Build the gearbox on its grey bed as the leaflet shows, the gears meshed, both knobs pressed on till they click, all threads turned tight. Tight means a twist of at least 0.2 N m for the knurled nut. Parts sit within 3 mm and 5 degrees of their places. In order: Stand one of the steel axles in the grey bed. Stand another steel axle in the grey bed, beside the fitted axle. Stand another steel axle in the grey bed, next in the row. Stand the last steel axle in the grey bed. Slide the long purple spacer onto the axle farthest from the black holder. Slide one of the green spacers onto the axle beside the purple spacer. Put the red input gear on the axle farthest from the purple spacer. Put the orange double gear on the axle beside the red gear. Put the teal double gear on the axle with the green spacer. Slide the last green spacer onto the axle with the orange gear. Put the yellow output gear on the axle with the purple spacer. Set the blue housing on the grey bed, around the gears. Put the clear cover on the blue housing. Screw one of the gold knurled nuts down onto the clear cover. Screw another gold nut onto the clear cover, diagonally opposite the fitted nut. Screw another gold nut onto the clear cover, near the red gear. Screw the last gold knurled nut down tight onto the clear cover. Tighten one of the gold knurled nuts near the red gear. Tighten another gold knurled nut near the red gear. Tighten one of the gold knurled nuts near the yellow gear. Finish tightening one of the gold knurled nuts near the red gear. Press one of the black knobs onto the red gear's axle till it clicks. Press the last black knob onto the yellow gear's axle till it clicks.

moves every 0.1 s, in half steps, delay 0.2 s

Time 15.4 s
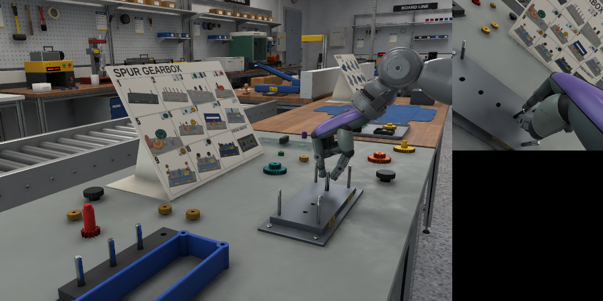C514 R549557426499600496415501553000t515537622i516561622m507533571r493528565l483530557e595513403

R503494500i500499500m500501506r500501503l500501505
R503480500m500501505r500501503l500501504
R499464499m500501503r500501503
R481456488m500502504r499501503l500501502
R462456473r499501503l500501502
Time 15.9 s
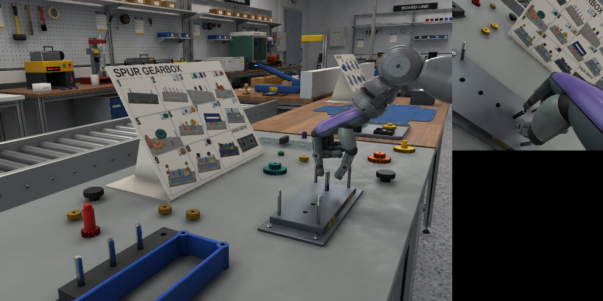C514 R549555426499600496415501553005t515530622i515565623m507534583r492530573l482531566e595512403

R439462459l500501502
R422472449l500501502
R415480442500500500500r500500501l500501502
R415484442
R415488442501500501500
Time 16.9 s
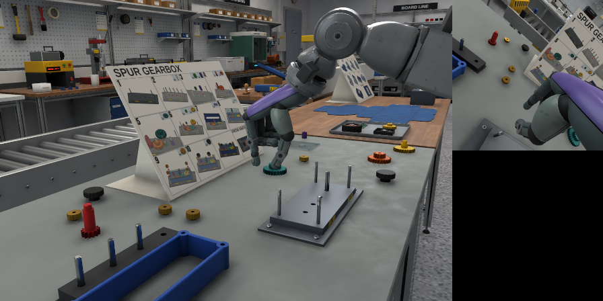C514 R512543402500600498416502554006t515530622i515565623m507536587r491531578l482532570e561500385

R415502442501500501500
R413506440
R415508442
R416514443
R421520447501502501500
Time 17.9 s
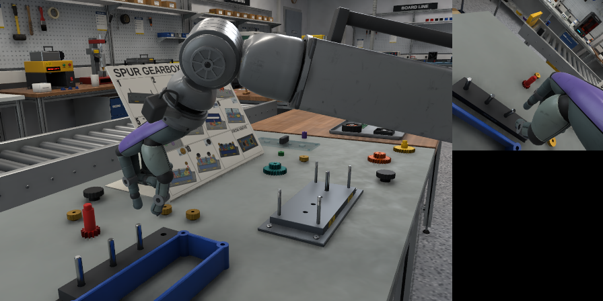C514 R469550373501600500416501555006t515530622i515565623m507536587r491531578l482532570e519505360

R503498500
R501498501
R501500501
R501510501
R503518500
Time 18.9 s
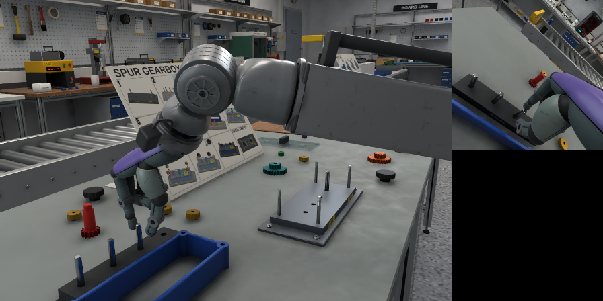C514 R467557372500600500416500555005t515531622i515564622m507536587r491531578l482532570e518511359

Rt500504500i500503501
Rt500504500i499504501
Rt499504500
Rt500505500i500498500
Rt500505500i501496499
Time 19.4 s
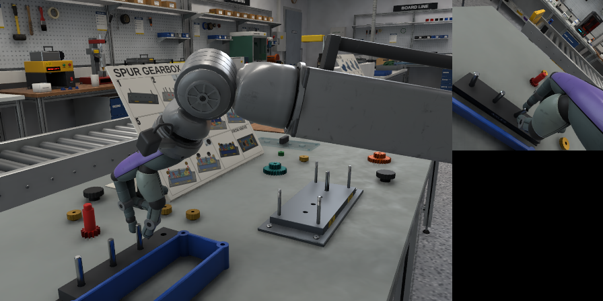C514 R468557372500600500416500555000t515537622i516564622m507536587r491531578l482532570e518512359

Rt500505499i501495499
hold
Rt500502499i499507501
Rt500506497i499503500m500499498r500500499l501500500
R501494501t500507497m500498496r500499496l501499497
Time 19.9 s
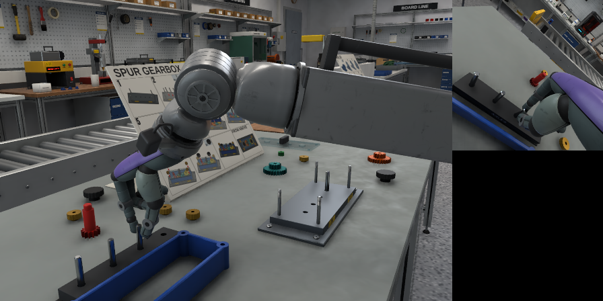C514 R467557372500600500416500555000t515540623i516560622m507537587r491531578l482532570e518512359

R501476501i500498500m500498496l502499496
R506458503t499499501i499505501m500499500r500500501l500500502
R523446511t499502501i500502501r500501502
R543442524i500498500m500500501
R562452536i501495499
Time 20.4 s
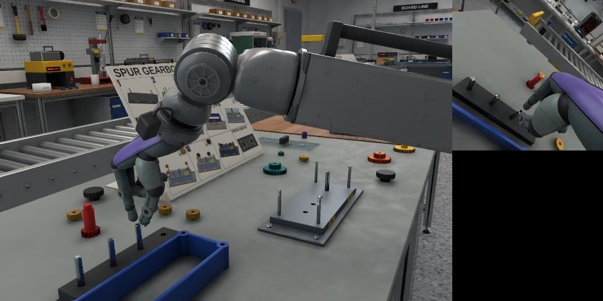C514 R468552373500600500416500555000t516541622i515566623m506537586r491531577l482531568e518508359

R546474527i501495499
R520492511i500498500
Ri499503501
Ri499503501
Ri500499500
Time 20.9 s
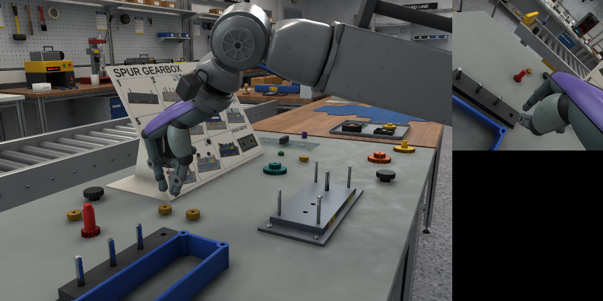C514 R478544378500600500416500555000t515540623i516561622m506538587r491532578l482532570e528500364

Rt500497499i501496500
R493492493t500492499i500499500
R478488485t500490499i500504501
R464506477
R455530472
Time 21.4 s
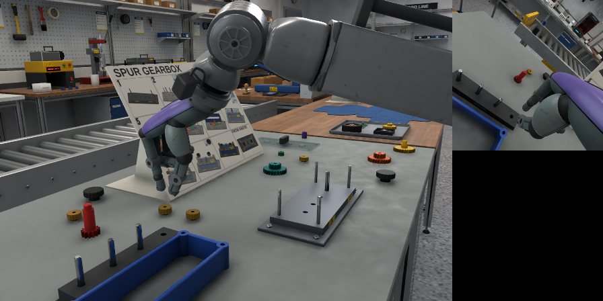C514 R476543377500600500416500555000t515536622i516561622m506537587r491532578l482532570e527500364

R464540477
R481536488
R496522496
hold
hold
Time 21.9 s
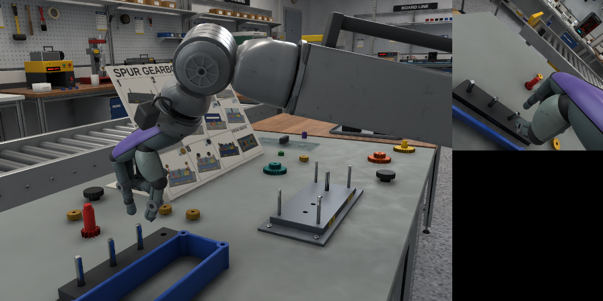C514 R468551372500600500416500555006t515530622i516565623m506537587r491532578l482532570e518506359

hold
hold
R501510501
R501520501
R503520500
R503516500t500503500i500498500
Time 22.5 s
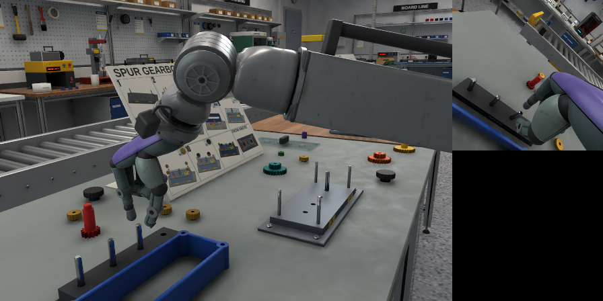C514 R467554372500600500416500555006t515530622i516565623m506537587r491532578l482532570e518508359

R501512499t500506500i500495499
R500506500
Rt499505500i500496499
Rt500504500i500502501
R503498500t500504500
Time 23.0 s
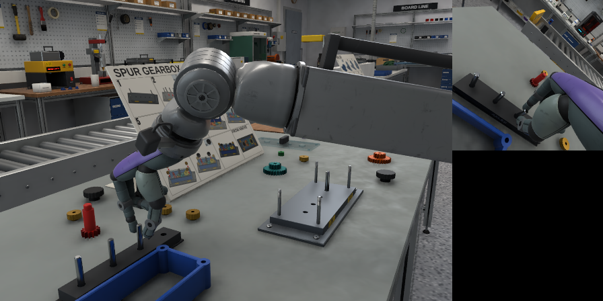C514 R467557372500600500416500555000t515535622i516561622m506537587r491532578l482532570e518511359

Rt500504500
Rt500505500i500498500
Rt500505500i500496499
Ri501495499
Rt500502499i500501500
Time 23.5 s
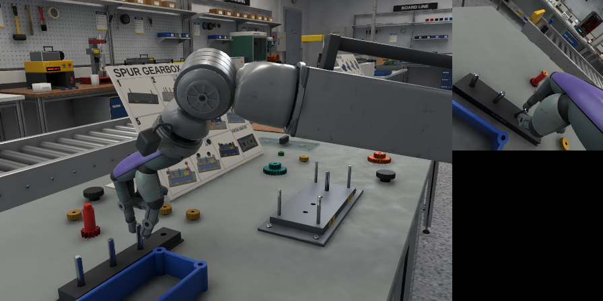C514 R467557372500600500416500555000t515540623i516562622m506537587r491532578l482532570e518512359

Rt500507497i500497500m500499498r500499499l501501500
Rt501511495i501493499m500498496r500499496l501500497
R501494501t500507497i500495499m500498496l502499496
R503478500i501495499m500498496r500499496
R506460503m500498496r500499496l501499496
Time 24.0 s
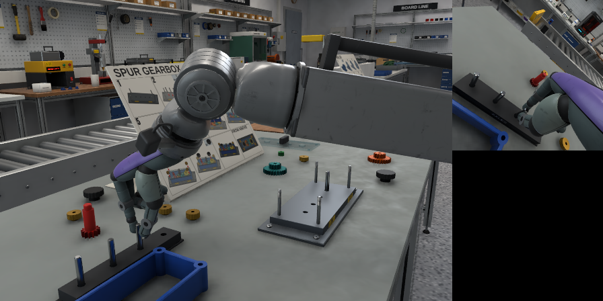C514 R467557372500600500416500555000t516541622i516560622m506537586r491531577l482532569e518512359

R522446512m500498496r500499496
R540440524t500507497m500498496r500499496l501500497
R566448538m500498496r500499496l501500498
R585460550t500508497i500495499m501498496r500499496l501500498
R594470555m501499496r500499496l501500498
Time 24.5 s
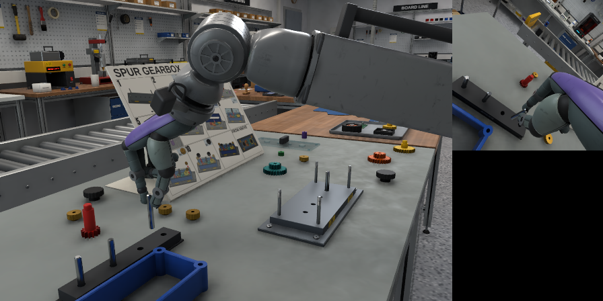C514 R473546375500600500416500555000t516541622i516560622m506536582r492530572l483531563e522503361

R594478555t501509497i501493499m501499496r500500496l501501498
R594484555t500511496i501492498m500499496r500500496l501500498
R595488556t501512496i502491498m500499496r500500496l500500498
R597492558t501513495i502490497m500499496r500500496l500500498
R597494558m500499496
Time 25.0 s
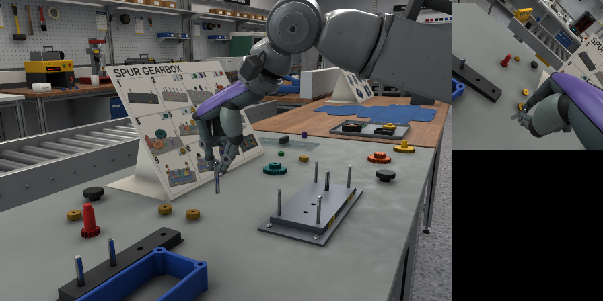C514 R497540390499600500416500555000t516541622i516560622m507535579r492529567l483531559e545498373

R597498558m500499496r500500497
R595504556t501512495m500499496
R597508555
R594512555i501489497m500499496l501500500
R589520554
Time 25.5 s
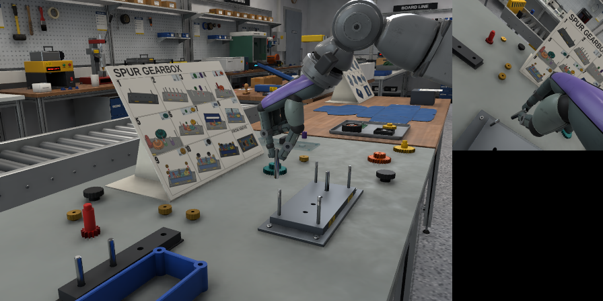C514 R523540405499600500416500555000t515542622i517560622m507534574r492529564l483531557e569498385

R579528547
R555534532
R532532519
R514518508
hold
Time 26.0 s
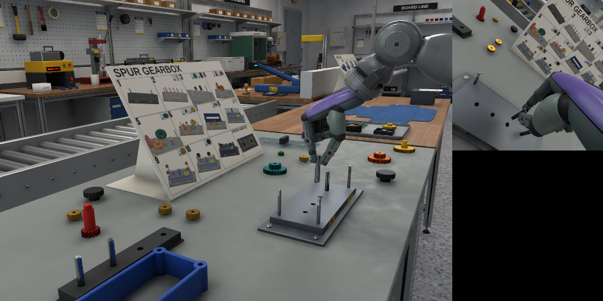C514 R542547417500600500416500555000t515542622i516560622m507533571r492529564l483531556e588505394

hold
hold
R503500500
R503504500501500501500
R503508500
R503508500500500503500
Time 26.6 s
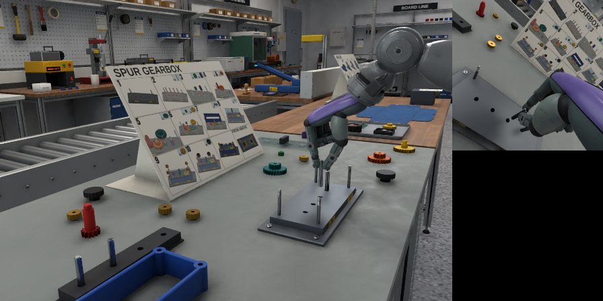C514 R543549417500600500416500555000t515542622i516560622m507533571r492529564l483531556e590507395

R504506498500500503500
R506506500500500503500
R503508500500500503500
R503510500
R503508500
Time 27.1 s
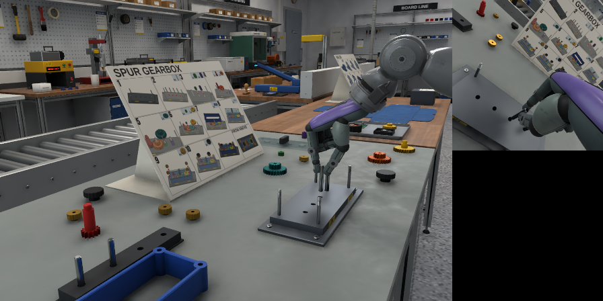C514 R544552417498600501416498555000t515542622i516560622m507533571r492529564l483531556e591510394

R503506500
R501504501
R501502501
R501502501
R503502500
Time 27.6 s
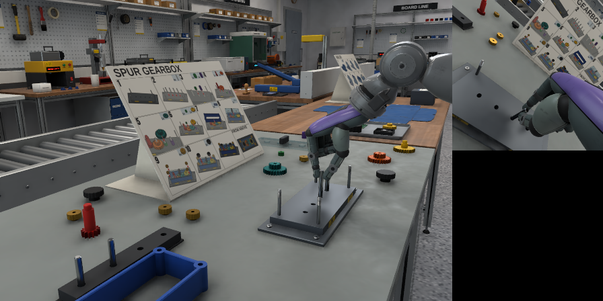C514 R543554417498600501416498555000t515542622i516560622m507533571r492529564l483531556e592512394

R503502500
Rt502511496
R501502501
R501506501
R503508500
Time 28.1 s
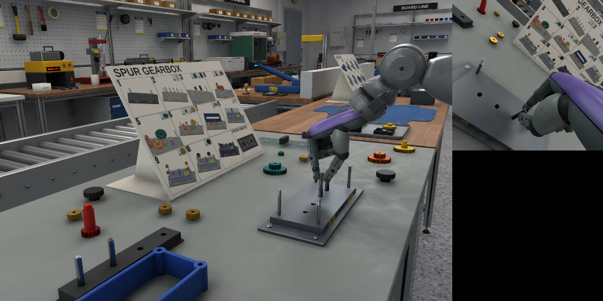C514 R544555417498600501416498555000t515542622i516560622m507533571r492529564l483531556e592513394

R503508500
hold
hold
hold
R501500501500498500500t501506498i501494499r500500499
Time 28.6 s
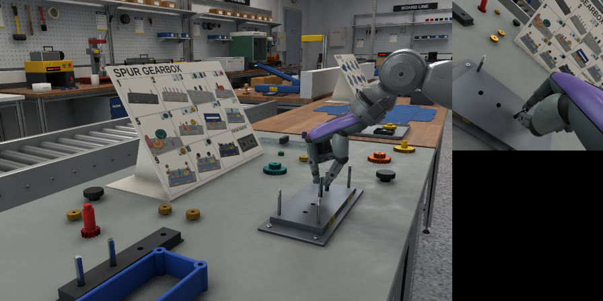C514 R544557417497600501416498555000t516542622i516560622m507533571r492529564l483531556e592514394

R501500501500496500500t499500500i500501500r500500501
R503498500500496500500t500499500r499500500
Rr500500499
Rt501499500i500501500r500500499
hold
Rt500495499i499505500m500500501r500500501l500500501
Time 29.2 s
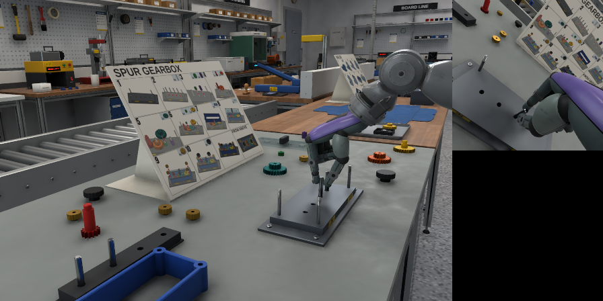C514 R544557417498600501415498553000t515540623i516561622m507533571r492528565l483531557e592514394

Rt499491499i499506500m500502505r499501505l500500502
Ri499506501m500501510l500500508
Ri500503500m500500509l500500506
R501494501i500500501m500500507r500502508l500501509
R501480501i500498500m500502507r500502507
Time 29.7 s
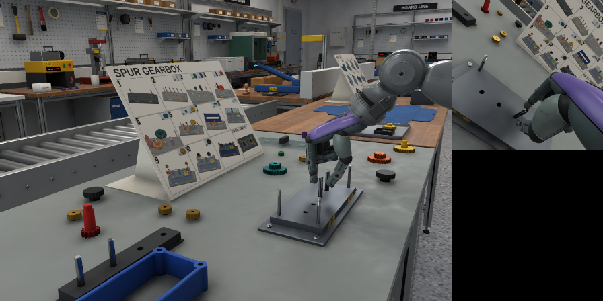C514 R544557417498600501415498553003t515533622i515567623m507534575r492529568l483531559e592514394

R497464497i500498500m500503504r500501506l500501505
R483456486i500498500m500502504l500501504
R462456473
R438462458
R421470447
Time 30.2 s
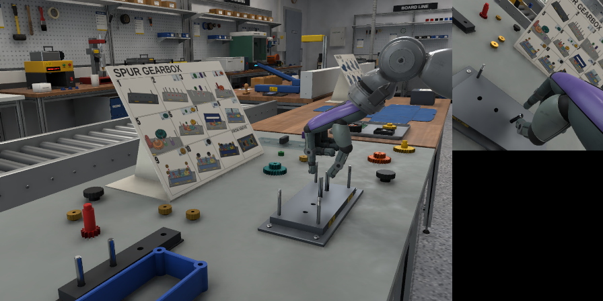C514 R542551416498600501415498553006t515531622i515566623m507536585r492531578l482531568e590509394

R415480442
R413486440500500500500
R413488440
R412490439
R412494439499502501500
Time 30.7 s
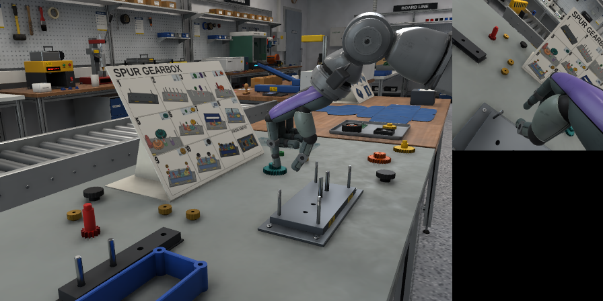C514 R521544402499600501415498553005t515531622i515565623m507536586r492531578l482532570e570502383

R413496440
R413498440500500500500
R413500440
R412504439
R413506440499500501500
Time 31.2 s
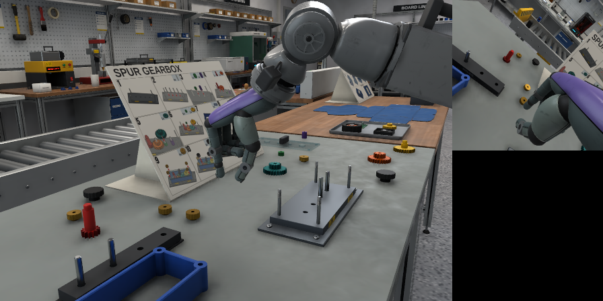C514 R497543386499600501416499554005t515531622i515565623m507536586r492531578l482532570e547500370

R413508440
R413512440
R419518446500500500500
R429524453
R451528465
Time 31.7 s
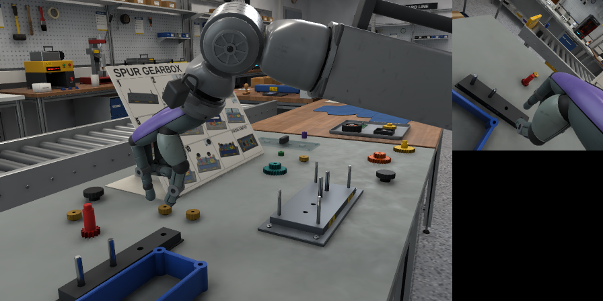C514 R473545369500600500416500554005t515531622i515565623m507536586r492531578l482532570e523501357

R474526481
R493514493
hold
hold
R501498501
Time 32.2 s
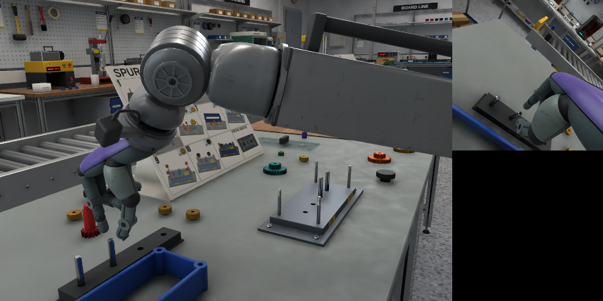C514 R461552361500600501416500554005t515531622i515565623m507536586r492531578l482532570e511507350

R501500501
R501510501
R501518501499502501500
R501518501
R503514500t500501501i500498500
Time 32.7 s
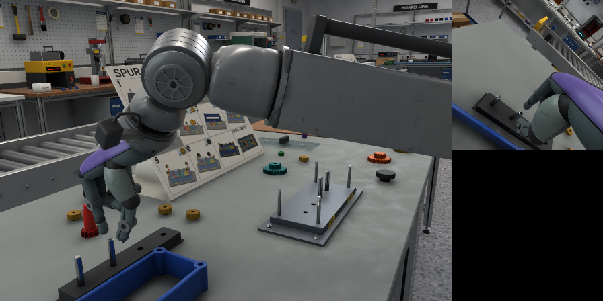C514 R461553361500600501416500554005t515531622i515565623m507536586r492531578l482532570e511508350

R503510500t501504500i501495499
R503506500
Rt500505500
Rt500504500i500503500
Rt500504500i499504501
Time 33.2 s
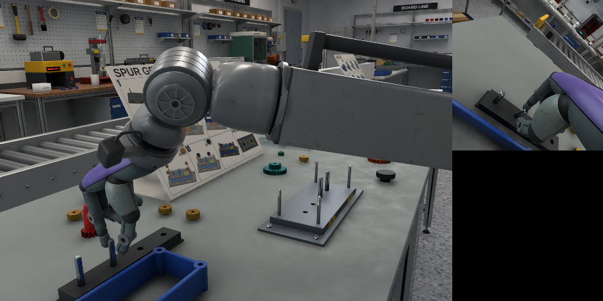C514 R461557361500600500416500555000t515533622i516561622m507536586r492531578l482532570e511511350

Rt500504500i499504501
Rt500504500
Rt499504500i500498500
Rt500505500i501496500
Ri501495499
